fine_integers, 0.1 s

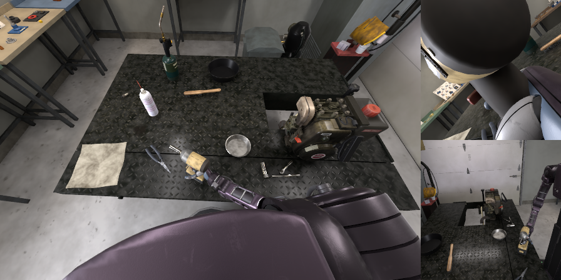R 368 39 145, 21 98 -5, 97 -20 11, 35, tips 13 -7 102, 17 60 102, 4 22 63, -8 22 63, -15 27 69. Base. Head -12 60. Camera 116 -15 809, 48 -10 -87, -21 -98 0
36843,3914,14545,-13600,-12252,-14115,3536,1328,-693,10245,1735,5974,10203,445,2233,6259,-786,2199,6269,-1550,2734,6941,0,0,0,-2111,10515

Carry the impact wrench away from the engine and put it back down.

36757,4030,12139,-13722,-12371,-14032,3566,1331,-678,10250,1738,5970,10206,427,2236,5641,-817,2282,5519,-1013,2784,6500,-4,-3,1,-2113,10513
